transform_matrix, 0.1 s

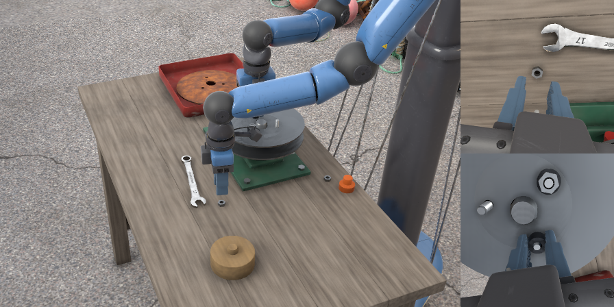R 387 -82 134, 0 0 -100, 98 -19 0, 22. L 559 101 64, -1 0 -100, -24 -97 0, 30. Base. Camera 980 1178 994, -31 -75 -58, -93 38 1
right matrix: 0.193 0.981 -0.001 0.387 0.981 -0.193 0.002 -0.082 0.002 -0.002 -1.000 0.134; gripper: 0.022
left matrix: 0.971 -0.238 -0.007 0.559 -0.238 -0.971 -0.001 0.101 -0.007 0.002 -1.000 0.064; gripper: 0.030
base: 0.000 0.000 0.000

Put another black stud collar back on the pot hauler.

right matrix: 0.193 0.981 0.000 0.387 0.981 -0.193 0.003 -0.082 0.002 -0.001 -1.000 0.128; gripper: 0.000
left matrix: 0.971 -0.238 -0.007 0.559 -0.238 -0.971 -0.001 0.101 -0.007 0.002 -1.000 0.065
